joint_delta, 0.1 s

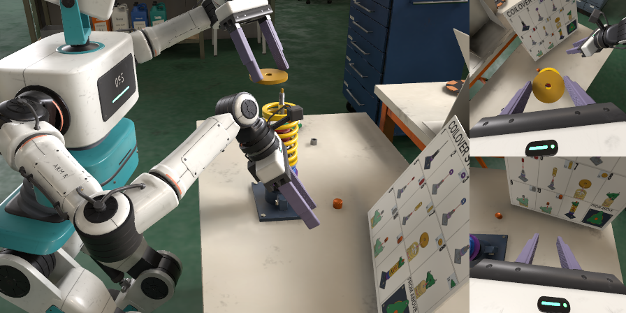R joints 74 41 -64 106 -123 87 50, 582 -169 122, 54 8 -84, 13 -99 -1, 48. L joints 108 34 -65 104 -87 96 41, 476 74 332, 44 -28 -85, -53 -85 0, 85. Torso joints 203. Base. Camera 574 -985 670, -15 87 -46, 99 16 -2

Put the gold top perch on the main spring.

L493471486459476485482491 B500500500
